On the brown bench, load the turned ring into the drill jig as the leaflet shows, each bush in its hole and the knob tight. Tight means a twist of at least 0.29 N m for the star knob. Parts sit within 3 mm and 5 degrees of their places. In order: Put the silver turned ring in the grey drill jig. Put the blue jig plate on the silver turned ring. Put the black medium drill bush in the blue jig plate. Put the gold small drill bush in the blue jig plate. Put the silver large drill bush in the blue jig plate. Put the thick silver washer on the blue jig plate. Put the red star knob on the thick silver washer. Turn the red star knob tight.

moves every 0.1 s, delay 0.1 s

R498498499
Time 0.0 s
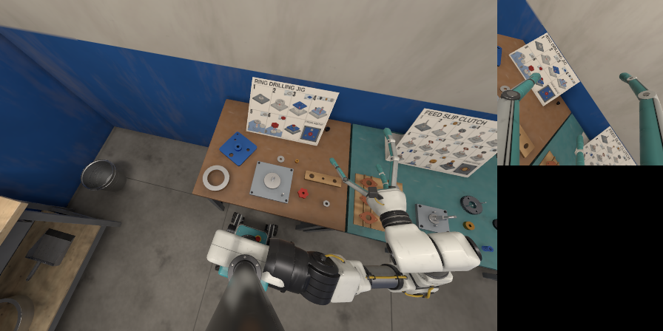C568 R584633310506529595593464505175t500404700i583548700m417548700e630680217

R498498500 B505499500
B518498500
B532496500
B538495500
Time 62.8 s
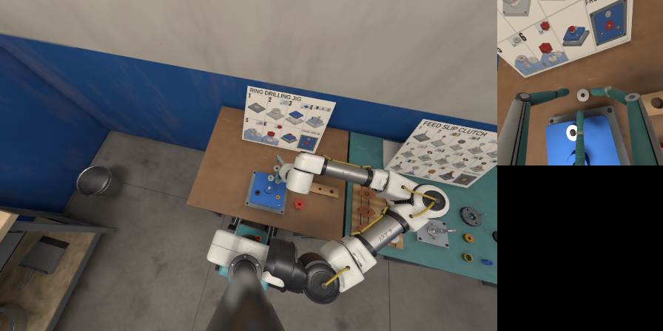C569 R533713331497587550551544426052t500468700i528516700m472516700e620639273

R497506506490481490500e495496507
R497506506490480490500e495494507
R497506506490480491500e493496508
R497506505490479491500
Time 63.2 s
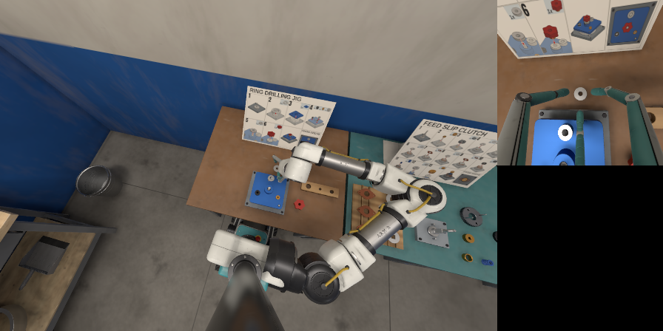C569 R532716332498592539571529436052t500468700i528516700m472516700e617638276

R497506505490479492500
R497506506490479492500
R497507506490479493500
R497507506490479494500
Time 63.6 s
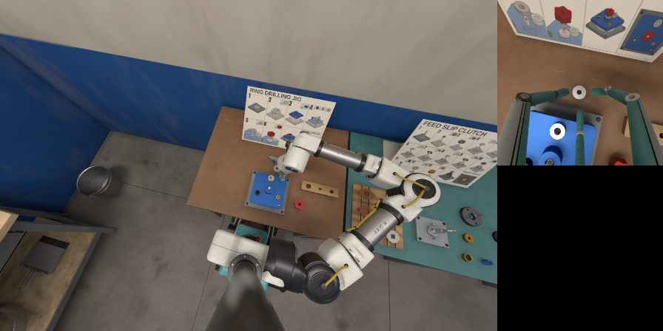C569 R532719334498596528586515452052t500468700i528516700m472516700e615637280

R497507506490478495500
R497506506490478495500
R497506506491478496500
R497506506491478496500
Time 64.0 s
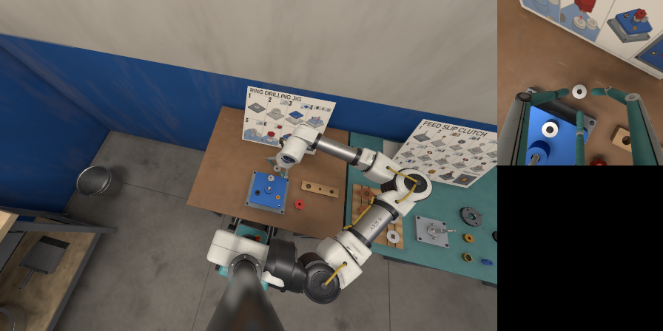C569 R532722335499599516596506473052t500468700i528516700m472516700e612639284

R497508505490478497500
R497511505490479497500
R497515505491481498500
R498521504494486499500
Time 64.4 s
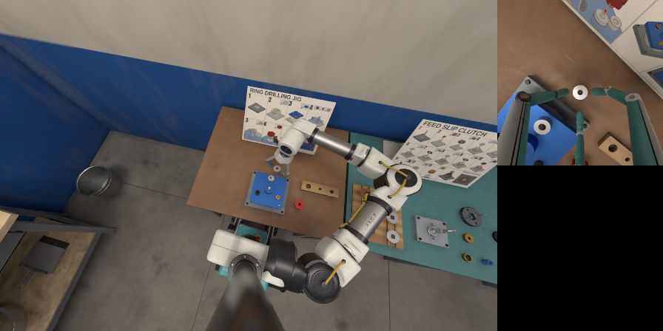C569 R531725336500600505600501496052t500468700i528516700m472516700e608641289

R498526502496492499500e496513506
R499528500e499512503
R498525500
R499517499
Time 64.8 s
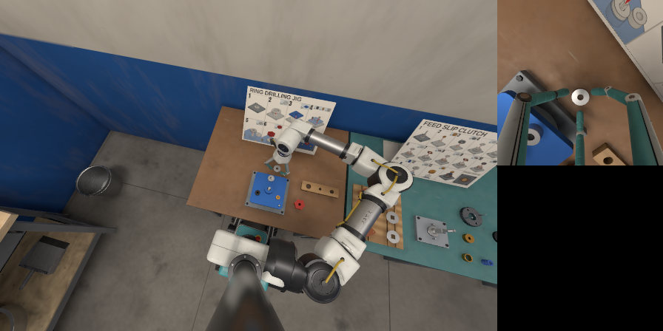C569 R531733336500600500600500506052t500468700i528516700m472516700e606645291

hold
Rt500503500i498499500m503499500
Rt500508500i493496500m507496500
Rt500512500i490494500m510494500
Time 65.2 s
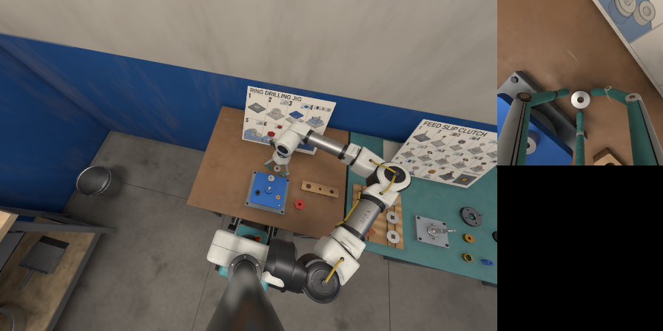C569 R531735337500600500600500506051t500468699i528516699m472516699e606646292

Ri490494500m510494500
Rt500503499i496497499m505497499
R499505499500500500500t500506498i491495497m509495497
Rt500508497i489493496m511494496
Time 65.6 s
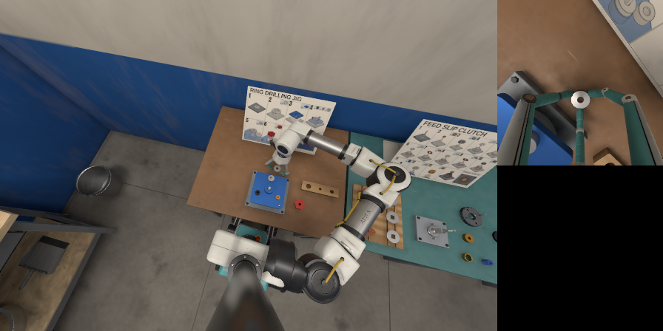C569 R531735337500600500600500506037t500476699i522513699m478513699e606646292

R499504499i489494497
hold
Rm510494498
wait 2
R499490499
R499476498
R497456495
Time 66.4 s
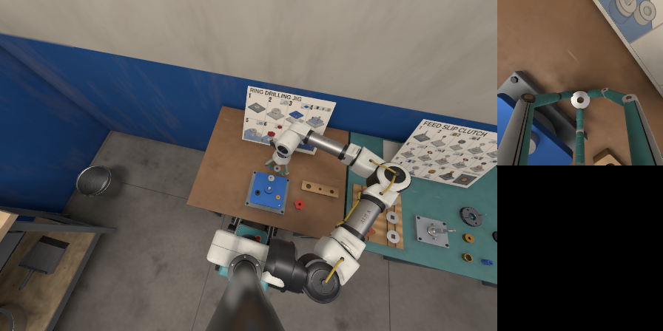C569 R531735337500600500600500506035t500477698i521512698m479512699e606646292

R493444487
R487446473
R481454460500499500500e501473493
R477464449
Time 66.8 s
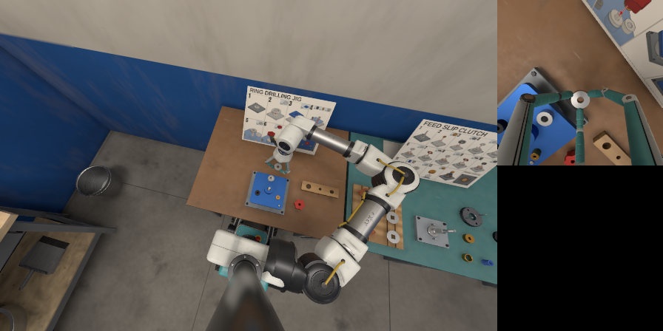C569 R529720333500600500600500506035t500477698i521512699m479512699e606639290

R475471443
R474476441
R475479443
R479489455
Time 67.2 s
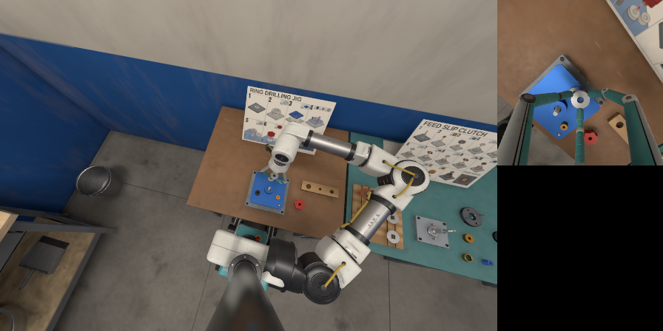C569 R522710317500600501600500507035t500477698i521512699m479512699e606632289

R485500468
R491505483
R496504492
R498501497499499500500
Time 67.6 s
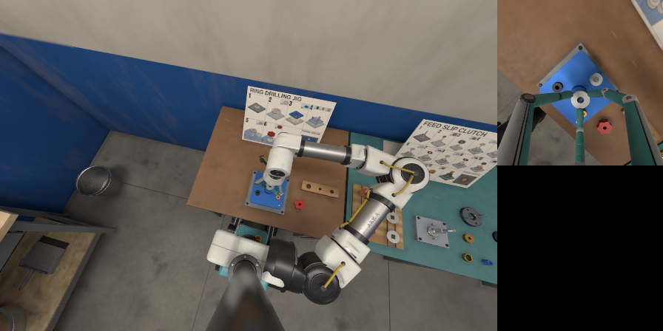C569 R517708305500600501600500507035t500477698i521512699m479512699e604630291

hold
hold
hold
R499500499
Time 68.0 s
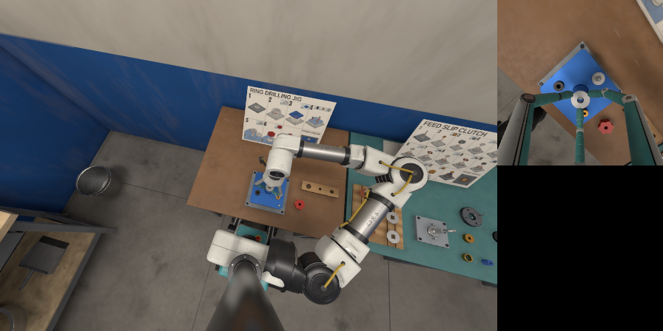C569 R516709304500600500600500508035t500477698i521512699m479512699e603630291

R499501499
R499503499
R499505499
R498506499
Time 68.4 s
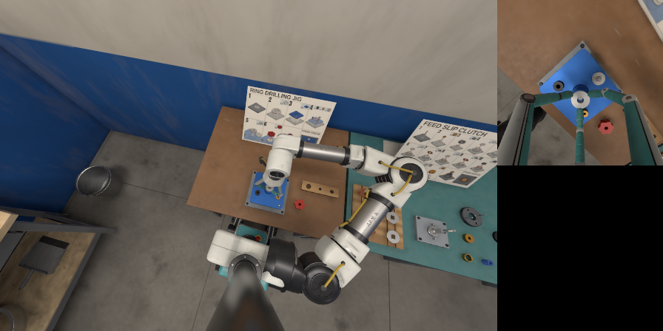C569 R517709304500600500600500508035t500477698i521512699m479512699e604630291

R498506499m511494497
R498506500e502501499
R499507500
R499507500
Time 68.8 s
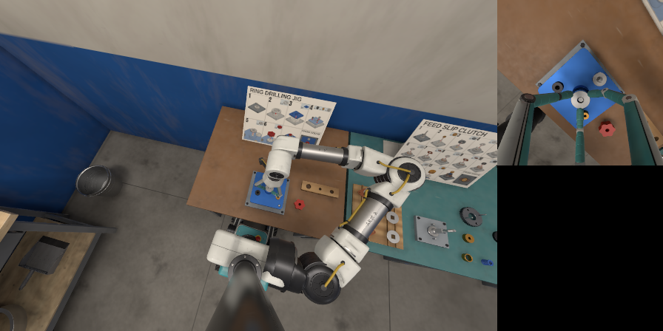C569 R516712304500600500600500508035t500477698i521512699m479512699e603631291

R499507499
R499507499
R499506499
R498506499
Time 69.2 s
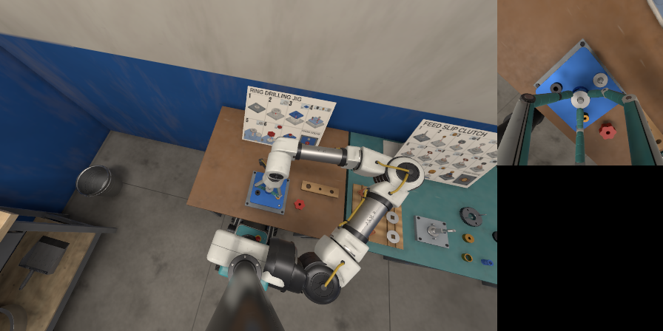C569 R517715304500600500600500508035t500477698i521512699m479512699e603632292

R498506499
R498506499
R499499499
R499498500
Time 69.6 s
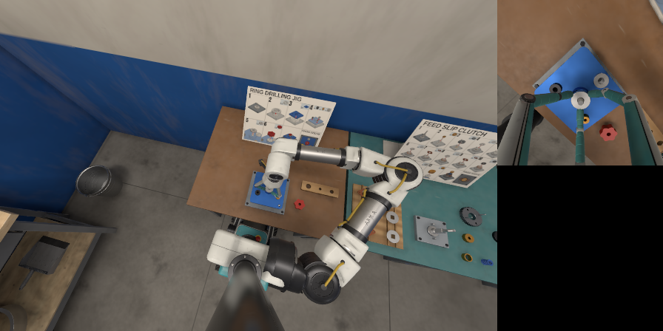C569 R516716304500600500600500508035t500477698i521513698m479512699e603633292

hold
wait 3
Rt500504499i494496498m508496498
R498499499500501500500t500501500i498499500m502499500
Rt500499500i501500500m499500500
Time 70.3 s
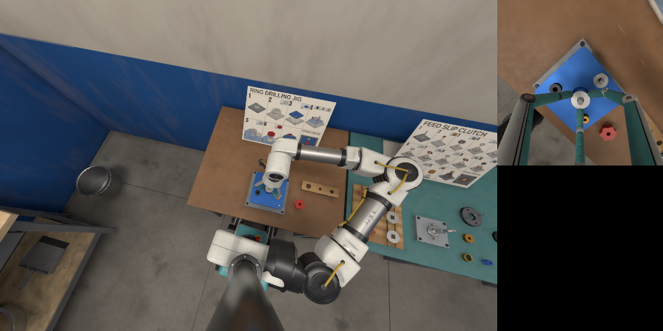C569 R517715304500600500600500508035t500477698i521512699m479512699e603633292

Rt500499500i501501500m499501500
R499498499t500498500i501501500m498501500
R499496499t500501500i499500500m500499500
R502485498500499500500t500496500i503502500m497501500
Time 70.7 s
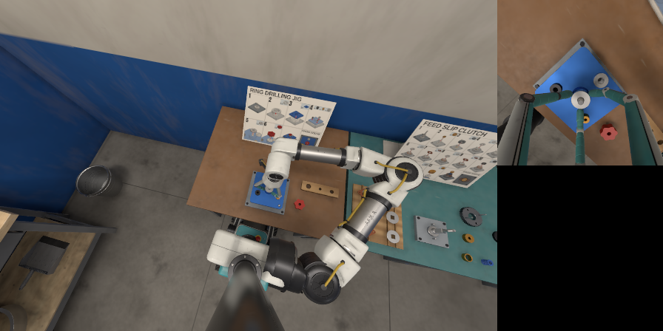C569 R516715304500600500600500507040t500475699i523514699m477514699e603633292

R508476495501498500500t500490500i508505500m492505500
R526479488501494500500t500489500m492505500
R545490480501491499500t500493500
R559501474500488499500t500497501i502501500e554511437
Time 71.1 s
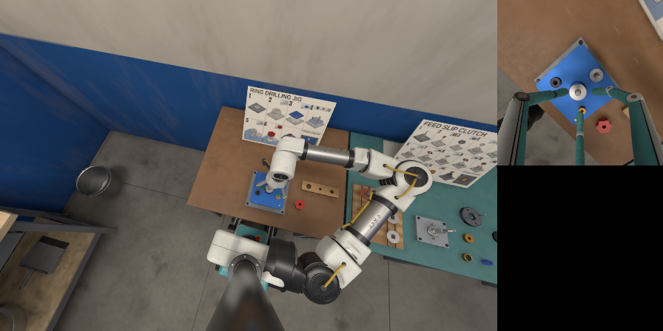C569 R521709302500600501599500511057t500465699i530518699m469518699e607631288

R564506471500487499500
R565508471500486499500
R562508471501487499500
R552507476501489499500
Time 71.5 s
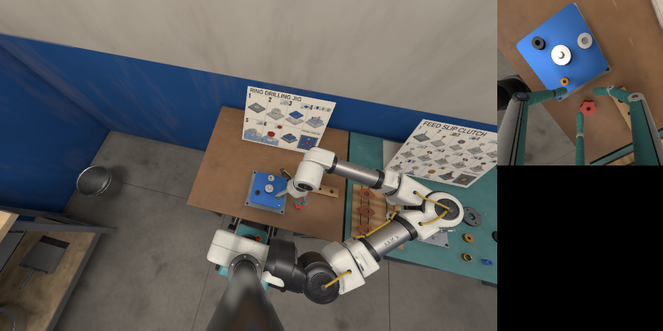C569 R542712294500600501597500525060t500463700i531518699m469518699e623635267

R540505481500492499500
R523503488500495499500
R511501495
hold
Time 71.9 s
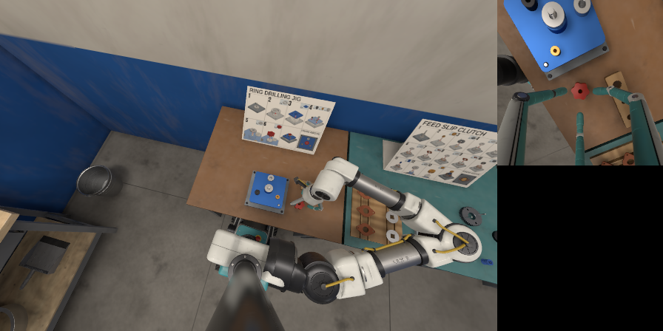C568 R554714288500600502594500533060t500463700i531518699m469518699e631641246

hold
hold
R498501499500495499500
R498504499500490499500
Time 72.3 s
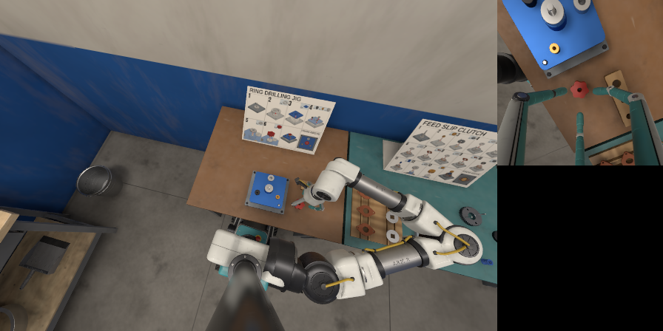C569 R555714288500600502594499534060t500463700i531518699m469518699e632641244

R498508499499483499500
R499510500499479500500e501503495
R499511500499477500500e502503494
R499511500500476500500e502504493
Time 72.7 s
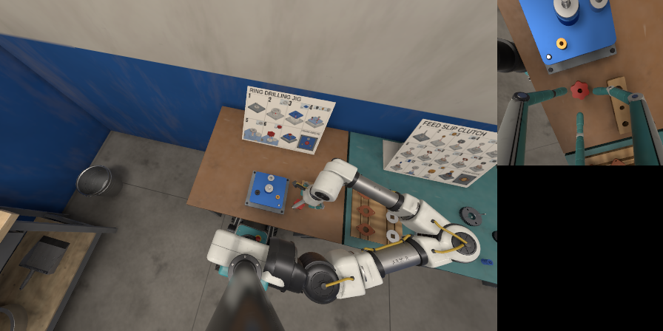C569 R555716288501600501586499551060t500463700i531518699m469518699e632642245

R499511499500476500500
R499511499500475500500
R499511499500475500500
R498511499499476500500
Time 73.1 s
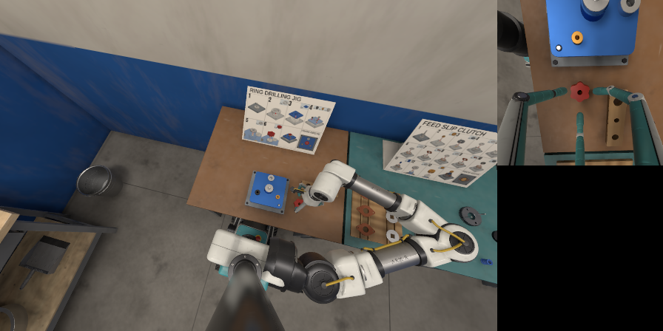C569 R555720288500600501569499572060t500463700i531518699m469518699e632644245

R498511499499476500500
R498512499499476499500
R499513500500476500500
R499515499500478500500
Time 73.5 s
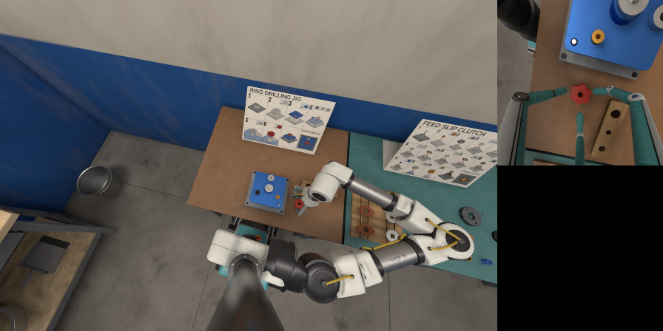C569 R555724288500600500547500588060t500463700i531518699m469518699e632646246

R499519500500484500500
R499521499500490500500
R498517500
hold
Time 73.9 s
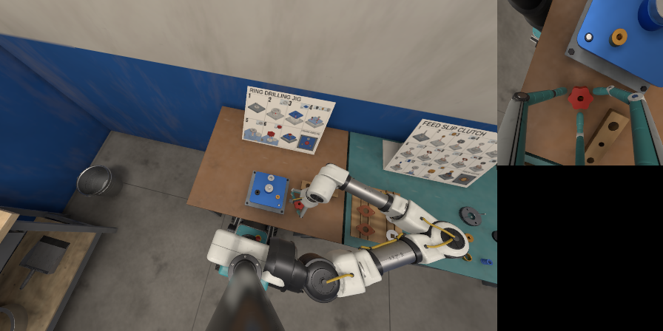C569 R555731288500600500531500595060t500463700i531518699m469518699e632649246

R498503499
Rt500503500i499499500m502499500
Rt500509500i494496500m507496500
R499499499t500512500i491494501m510494500
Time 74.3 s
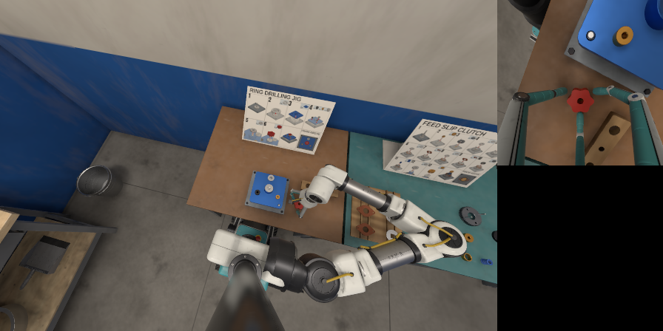C569 R555733288500600500530500595058t500465700i531518699m469518699e632650246

Rt500512500i490494501m510494500
Rt500501500i499500500m501500500
Rt500506498i492496497m508495498
Rt500512495i484491494m516490494
Rt500517495i478487493m522487493
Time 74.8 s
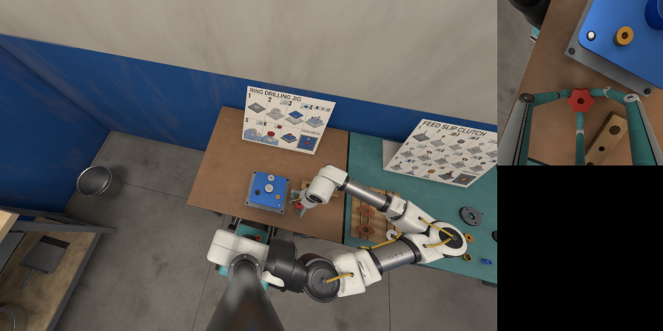C569 R555732288500600500530500595045t500472700i526515700m475515700e632650246

hold
Rm521488493
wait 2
R499485500
R498469500e501486494
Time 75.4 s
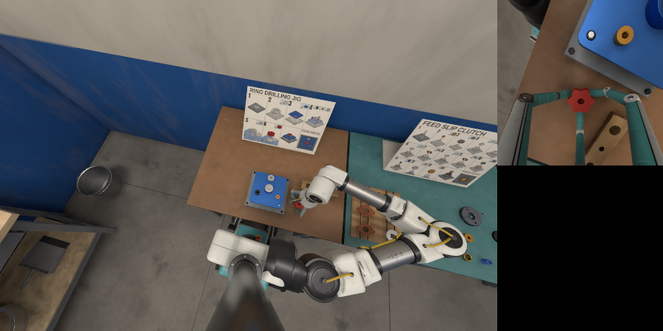C569 R555733288500600500530500595043t500474699i525515699m476514699e632650246

R495452501500496500500e499478497
R490445503500492500500e497475504
R484453506500485500500
R479469507500481499500
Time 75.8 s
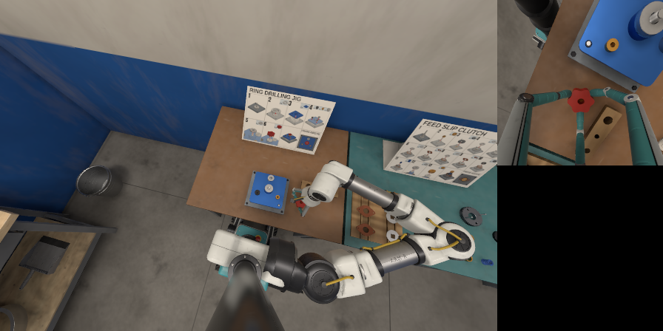C569 R554720288500600500527500596043t500474699i525515699m476514699e631644247

R475482509500477499500
R474488510500476500500
R474490510500475500500
R474491509500475500500
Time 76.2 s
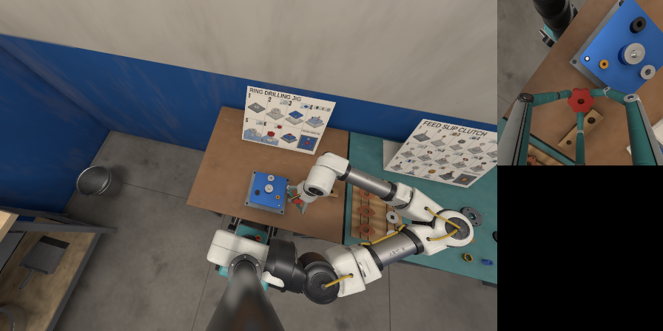C569 R547712291500600500504500600043t500474699i525515699m476514699e628639256

R474492509500475500500e485493528
R474492509500476500500e486494526
R474492510500476500500e485492525
R474492510500476500500
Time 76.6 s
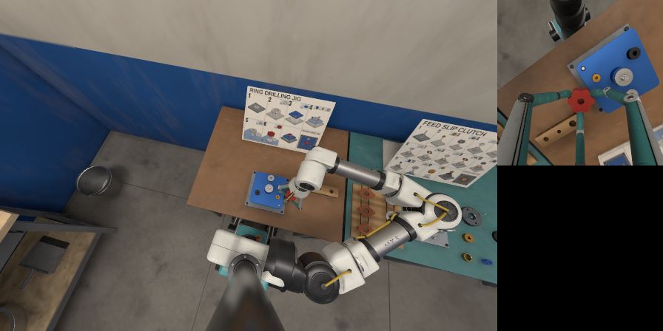C569 R539710294500600500477500597043t500474699i525515699m476514699e623637267

R474491510500475500500
R474491509500475500500
R474491509500475500500
R475491510500476501500
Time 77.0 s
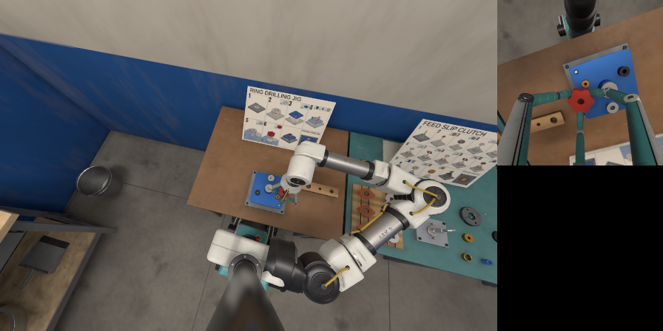C569 R532707298500600500451500587043t500474699i525515699m476514699e617635277

R474492510500476501500
R474492510500476500500
R474492509501476500500e481496520
R476493509501477500500e481495518
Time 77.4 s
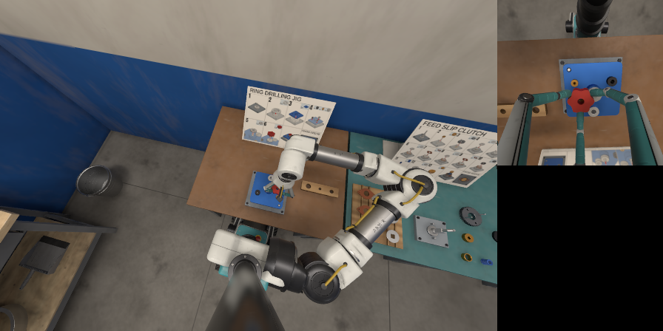C569 R524705301500600500429500571043t500474699i525515699m476514699e610635285

R481500507501481500500
R486507504500487500500
R492509502500493500500
hold
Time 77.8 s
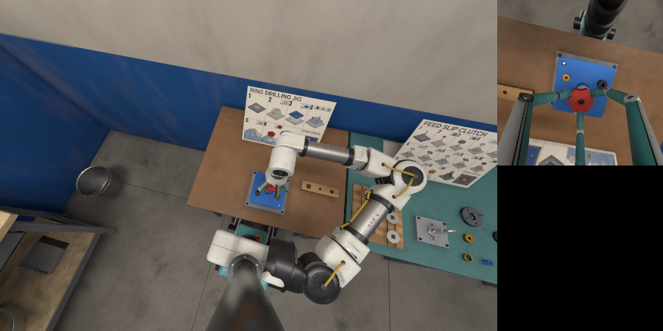C569 R518704304500600500415500553043t500474699i525515699m476514699e605633291

hold
hold
hold
R499499499500498500500
R499499499500495500500
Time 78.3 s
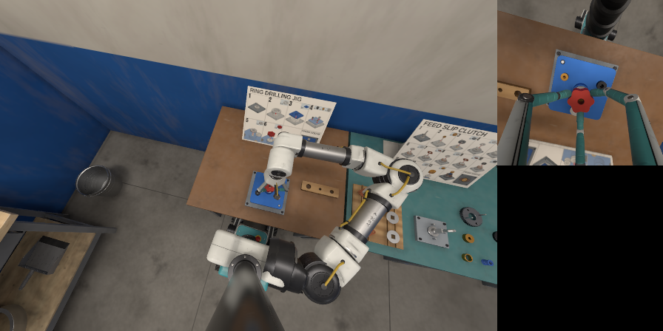C569 R517706304500600500414500551043t500474699i525515699m476514699e604634291

R499500500500494500500
R498502500t500514497i479488493m522488493
R498505500
R498506499
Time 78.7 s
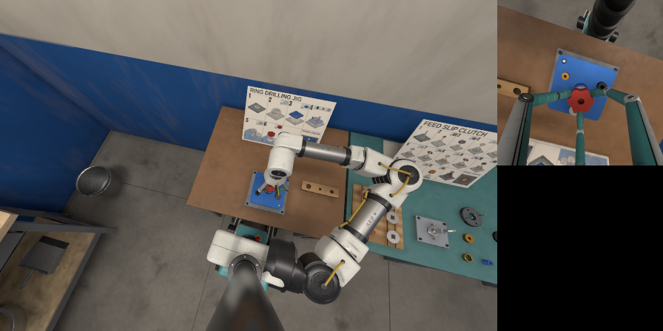C569 R517706304500600500411500546043t500474699i525515699m476514699e604635291

R499507499
R499506499
R499506499
R499507499
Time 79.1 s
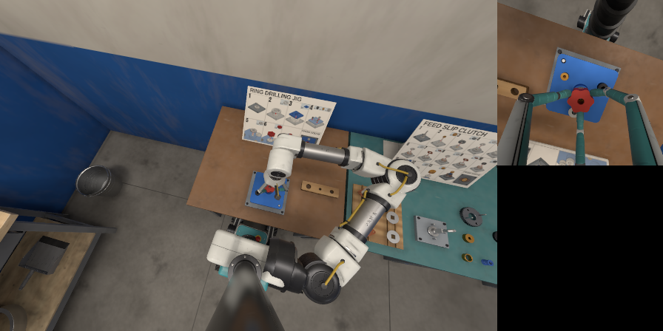C569 R517708304500600500411500546043t500473699i525515699m476514699e604636292

R499499499
hold
hold
hold
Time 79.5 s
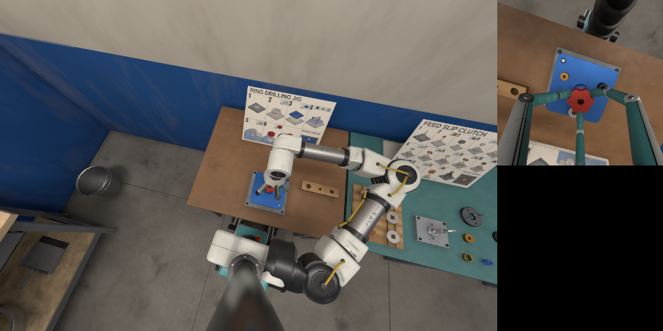C569 R517708304500600500411500546043t500473699i525514699m476514699e605637292

hold
hold
R498500499500525500500t500515496i478488493m522488492
R498500499500549500500e501493497
R498500498500570500500t500516496i477488492m523487492
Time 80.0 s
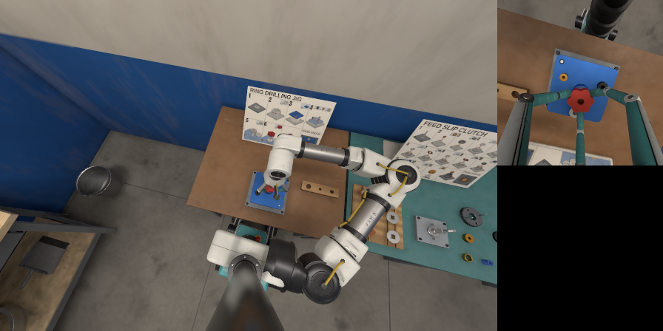C569 R517708304500600500417500556043t500473699i525514699m476514699e604637292

R498501498500577500500
R498501498500579500500e502488496
R498500499500580500500
R497500499500580500500e501484495
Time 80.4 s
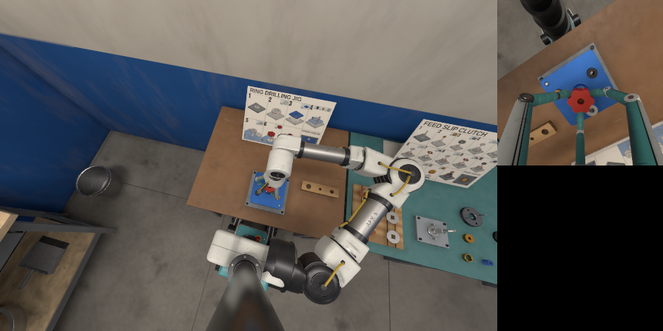C569 R517708304500600500486500599043t500473699i525514699m476515699e604633291

R497500499500580500500
R497501500500580500500
R497500500500581500500e501486495
R498501500500581500500
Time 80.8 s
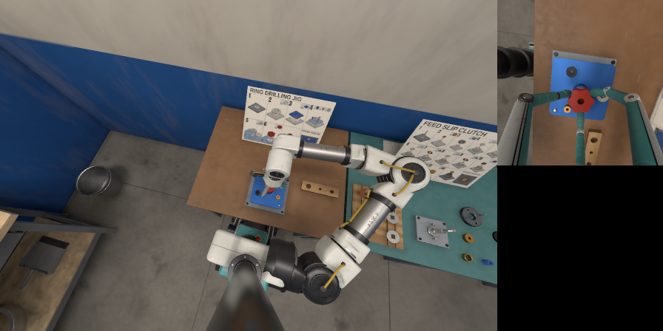C569 R517709304500600500568500573043t500474699i525514699m476515699e603628291

R498500500500580500500m522486492e499485494
R498501500500580500500
R498500501501580500500e499484494
R498500501501580500500e498481493
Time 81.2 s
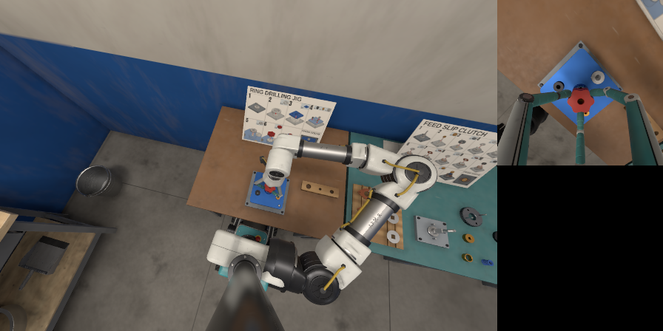C569 R516709304500600500600500492043t500473699i525514699m476515699e602623289

R498500500500580500500i476489492m522486492
R499500500500581500500
R499501501500581500500e497482493
R499500500500581500500
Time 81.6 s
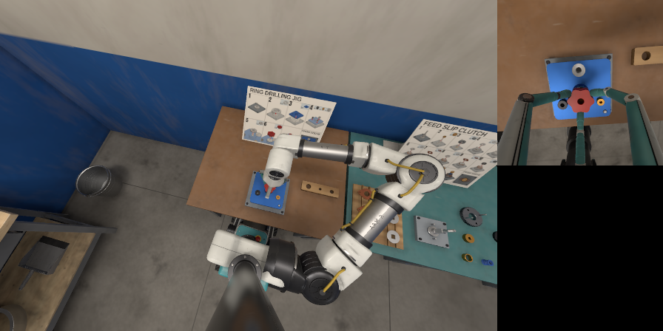C569 R516709304500600500556500417043t500473699i525514699m476514699e601617288

R499500500500580500500e495478491
R500500500500580500500
R500500500500580500500
R500500499500580500500e493478490
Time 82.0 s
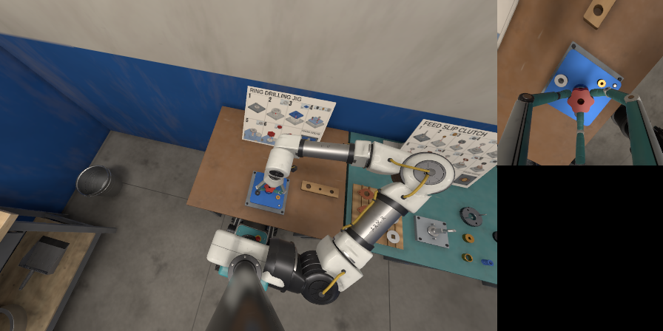C569 R517709304500600500471500404043t500473699i525515699m476514699e599610285

R499500499500580500500
R499500499500580500500
R499501499500576500500t500512497i482491495m517489495
R499500499500556500500t500504499i494497499m506496499
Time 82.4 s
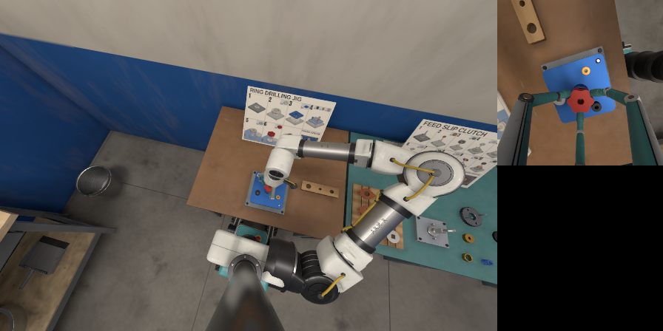C569 R517709304500600500407500462043t500473699i525514698m476514699e596602283

Rt500499500i500501500m500501500
R498500499t500499500i501501500m499501500
R498499499500499500500t500499500i501502500m498501500
R498499499500476500500t500498500i501502500m498501500e505507501
